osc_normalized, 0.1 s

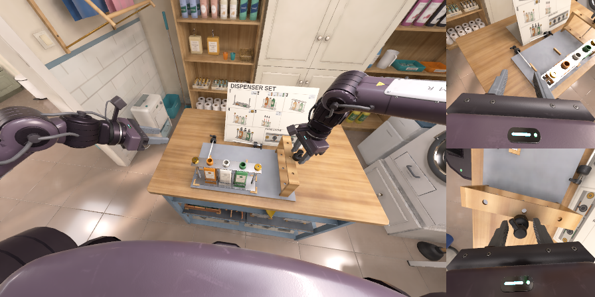R 500 -237 1038, 0 3 -100, 95 31 1, 48. L 454 275 1128, 59 -49 -64, -64 -77 0, 50. Base. Camera 129 11 1512, 61 8 -79, 13 -99 0

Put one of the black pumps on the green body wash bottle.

[0.000, 0.000, 0.000, 0.000, 0.000, 0.000, 0.85, 0.000, 0.000, 0.000, 0.000, 0.000, 0.000, 0.10, 0.000, 0.000, 0.000]
